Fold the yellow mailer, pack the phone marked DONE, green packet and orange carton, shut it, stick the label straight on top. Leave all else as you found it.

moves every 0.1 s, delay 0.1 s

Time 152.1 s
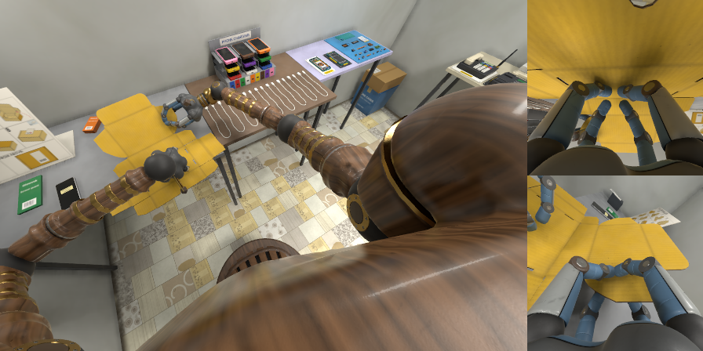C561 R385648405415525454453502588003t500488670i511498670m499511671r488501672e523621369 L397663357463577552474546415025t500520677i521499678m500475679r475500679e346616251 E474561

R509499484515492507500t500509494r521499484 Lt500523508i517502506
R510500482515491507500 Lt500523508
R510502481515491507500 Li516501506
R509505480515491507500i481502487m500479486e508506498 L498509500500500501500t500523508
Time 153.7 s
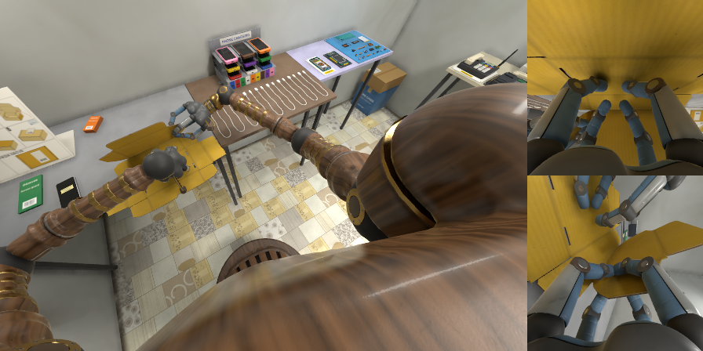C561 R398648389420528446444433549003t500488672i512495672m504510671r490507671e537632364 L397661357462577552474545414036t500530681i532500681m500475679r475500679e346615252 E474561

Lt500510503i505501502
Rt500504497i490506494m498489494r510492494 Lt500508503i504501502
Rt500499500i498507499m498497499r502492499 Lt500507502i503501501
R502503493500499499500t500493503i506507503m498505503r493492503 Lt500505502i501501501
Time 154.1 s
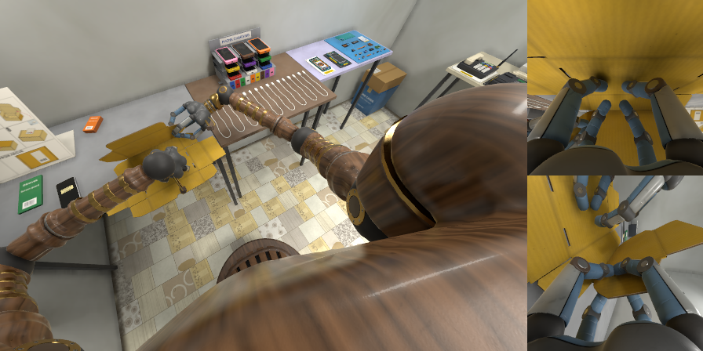C561 R398648389420528446444434549004t500487673i512495672m504510671r490507671e537631364 L397661357462577552474545415036t500530681i532499682m500475679r475500679e346615252 E474561

R506508483502498497500t500490504i511507505m498510505r489492505 L499508501t500504502i500501501
R509512475504497495500t500492504m499509505 L499509501t500503502i499502500
R510514471504497494500t500501500i501505500m500499500r499488501 L500510501t500503502i499503500
R508514471503497494500t500512494i486504492m500483490r513483494 L500511502501499499500t500504502i499503500
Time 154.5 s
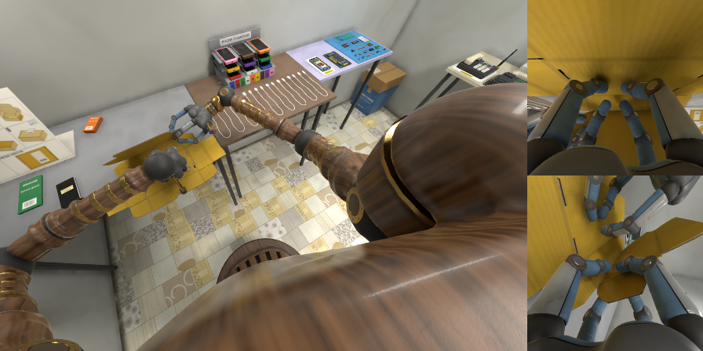C561 R401650384422533447441433545024t500477677i519497676m502521677r483517673e541633363 L397662357462577552474545414032t500527680i528499681m500475679r475500679e345616252 E474561

R504511479500497495500t500520488i474504483m500470480r525481486 Lt500505502i501502500
Rt500517490i475505484m500469480r526481486
Rt500509495i482505489m502474484r522483488
Rt500501499i491504495m501485491r511486494
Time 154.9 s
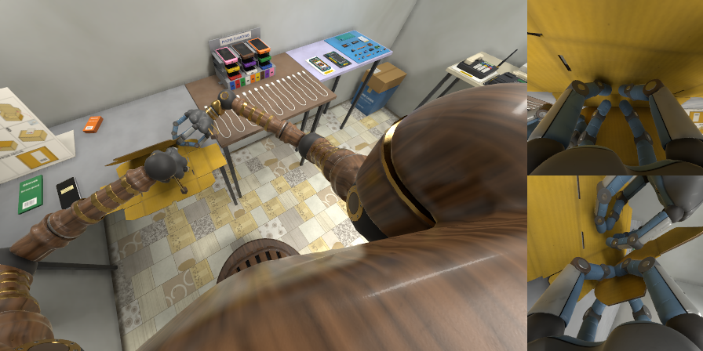C561 R403653380423537447439433542005t500490671i512497671m501515674r487513671e545636361 L397663357462577551475545414027t500522677i522500678m500475679r475500679e346616252 E474561

Rt500495502i499504500m501493496r503486499 Lt500509505i506501503
R498501495498500498500t500490505i507505505m502502501r495486504 Lt500510505
R496495504500505501500t500489506i511506506m502505503r491486506 Li507501503
R493491513500509503500i509506505r492486505
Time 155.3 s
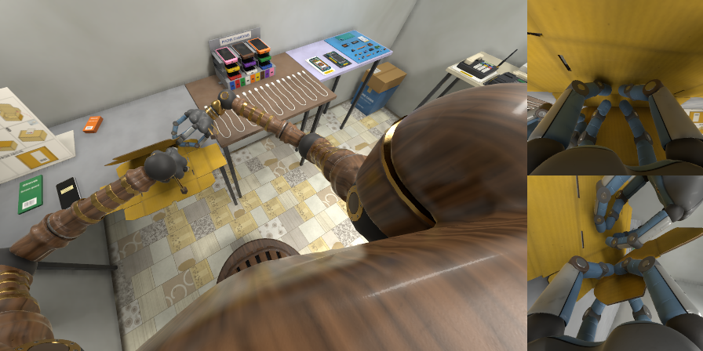C561 R403652381422537449440432543013t500483674i514497673m502516675r486511672e545636361 L397663357462577551475545414027t500522677i523500678m500475679r475500679e346616252 E474561

R491493517496510502500t500501499i498504499m500496498r501489500 Lt500511505i508501503
R490497517491510500500t500512493i484501490m499484490r515494491
R490502514487509497500t500516491i477500486m499478486r522497487e493498502 Lt500512505i509501503
R490505512485508496500i480500488m499482488e492496504 Lt500512506i509501504
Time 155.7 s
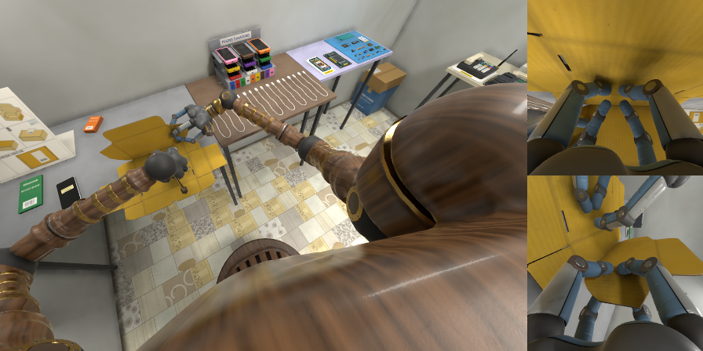C561 R398649388415531458448435556008t500485673i516500674m502513673r485501673e544638360 L397663357462577552475545414027t500522677i523500678m500475679r475500679e346617252 E474561

R492506510484507495500t500506497i483502490m500485491r515498491 Lt500513506
R492507508483506495500t500505498i486503492m500487492r513498493 Li510501504
R492508507483506495500t500504498r512498493 Lt500513506i510501504
R492509506484506494500t500503499i488504493m500489493r511498494
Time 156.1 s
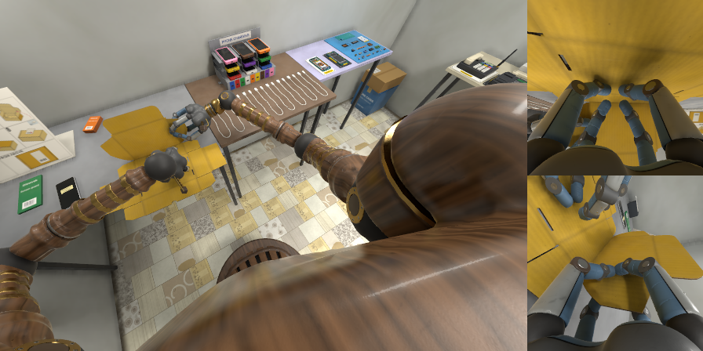C561 R395651393413528459450455574003t500488672i513498673m501511673r488501672e541636361 L397662357462577552475545414028t500522678i523500678m500475679r475500679e346616252 E474561

R491509505484506494500t500502499i490504494m499490494r509498495 Lt500513505i510501504
R492508504486505495500t500501500i492504495m500492495r508498496 Lt500514505i510501504
R494505500i493505496m500493496r507498497
R496503497498501499500t500500501i494505497r505497498
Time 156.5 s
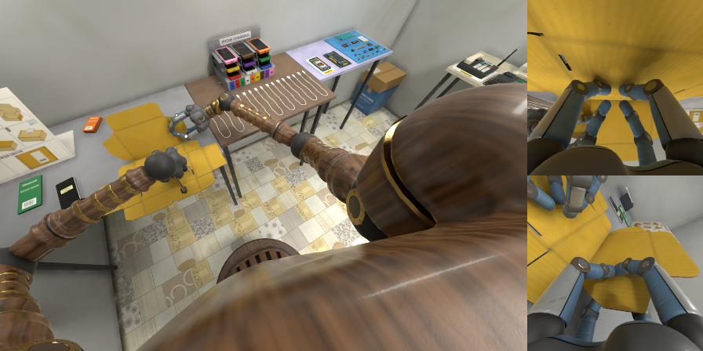C561 R392654397412526459453475585004t500488672i513498673m501512673r488502672e537635361 L397662357462577552475545414029t500523678i524500678m500475679r475500679e346616252 E474561

Rt500499501i495505498m500493497 Li511500504
Ri496506499m500494497r504497499 Lt500513506
R497502497i498503499m500496498r502498499 L500507502
R495504502500499499500t500501500i499500500m500499500r501500500 L499507507
R493504507t500500499i501500500m500501500r499500500 L497508513501498500500
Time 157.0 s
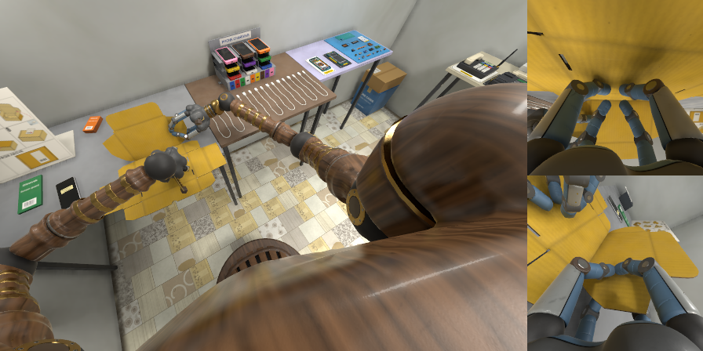C561 R392654397412526459453476585006t500487673i514498674m501513674r488502673e536635362 L396662358462577552475545414029t500524678i525500679m500475679r475500679e346616252 E474561

R492504511500498500500t500499499i501500499e483486508 L495508518501497500500
R493503514i500500499m500500499e481484509 L495508520501498500500
R493501516500499500500r500500499 L494508520501498500500i509501504
R494500516500499500500 L494508519501498500500
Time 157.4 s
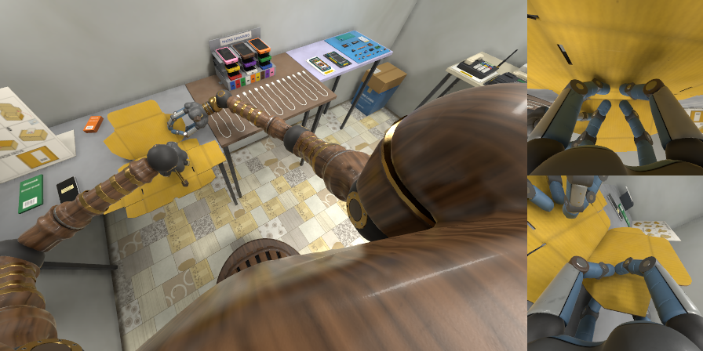C561 R389656403414526457451476584009t500486672i515498673m500515674r486502674e530630365 L395662364460577550478545414030t500524679i526500679m500475679r475500679e348616257 E474561

R495500516m502498499 L495508518501498500500e504500510
R495500516t500501501 L495508519i508501504
R496500516500500499500 L496508519
R497500513m503497498 L496508515t500511505
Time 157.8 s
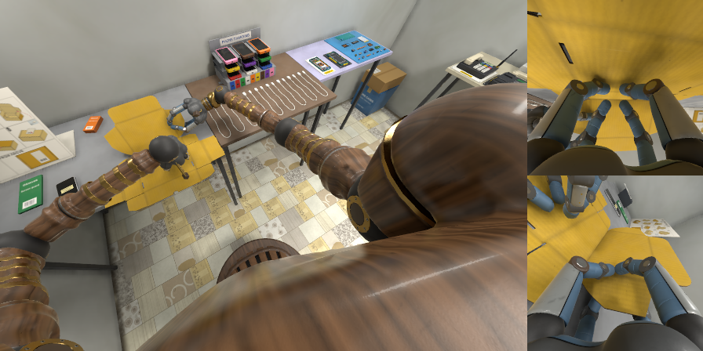C561 R386656410414526456450476583009t500486673i515498673m500515674r486502673e521623367 L393662372459577549480545413030t500525679i526500679m500475679r475500679e349615262 E474561

R498500507501500500500 L498508509
L500508503i507502503
Rt500501499m503496497 Lt500511504
Rm504496497 Li507503502
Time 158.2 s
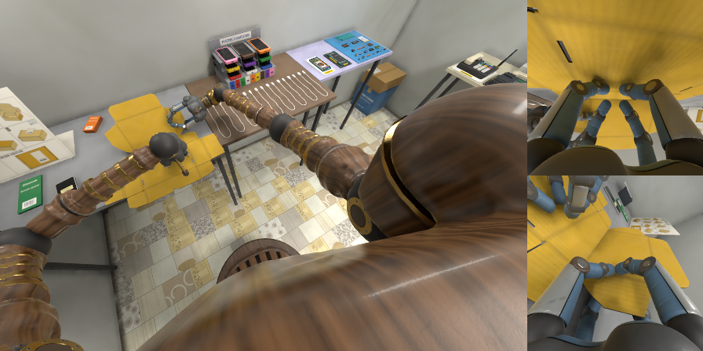C561 R385656412414526455449476583009t500486674i515498673m500515674r486502673e516619368 L392662374459576550480545413029t500524679i526498680m500475679r475500679e350615264 E474561

hold
Rm504495497 Li507504502
R502501500 Li506504502
hold
R502500500t500501499m505494497 Li506505503
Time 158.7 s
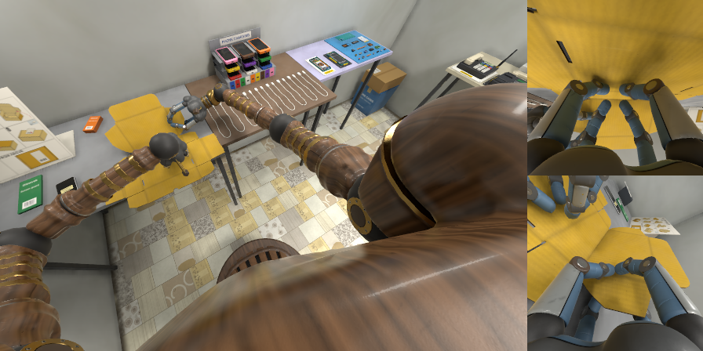C561 R386656412414526456450476583009t500486673i515498673m500515674r486502673e516619368 L392662374459576550480546413029t500524678i526499679m500475679r475500679e350615264 E474561

Rm505494496
hold
Lt500510505i505506502
Rt500500499i501500500m505496496r499500500
Rt500490502i510500502m504506499r489499502 L502500493500502500500
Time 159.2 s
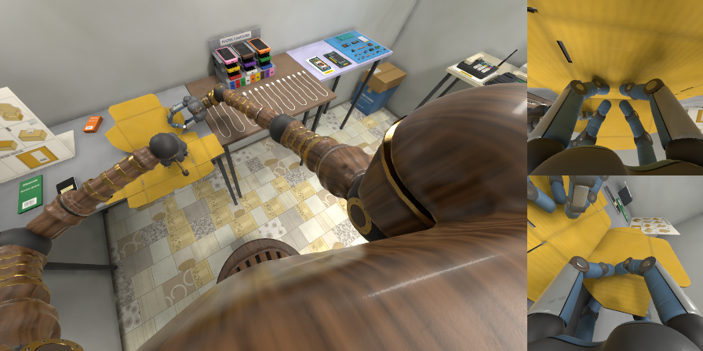C561 R386656412414526456450476583009t500486673i515498673m500515674r486502673e516619368 L392662374459576550480546414030t500524678i526499679m500475679r475500679e350615263 E474561

Rt500483504i514501504m504512501r485499504 L503491483500504500500
Rt500480506i514502505m504517504r483498506 L505490471500506500500t500509503i503504501e487494478
Rt500486504i510502503m499515505r480498506 L506495463500508500500t500501500i498499499e486495470
Rt500496502i506501502m497509504r480498506 L506500467500507500500t500493497i496496498e489499471
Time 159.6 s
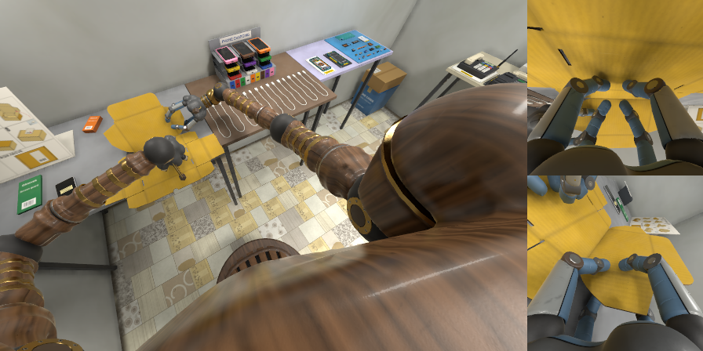C561 R386655412414527456450476583034t500471677i526499676m504524674r480502674e517619368 L393659367462576552475546415039t500533683i530504681m500475679r475500679e347614257 E474561

Rt500501501m496503503r481498505 L505503476500505500500t500492496i495496498e493500478
Ri502500501r482497505 L503507487499503500500
Rr484497504 L502508495t500497499
R502508497494501499500m499500500r485497503 L502509498
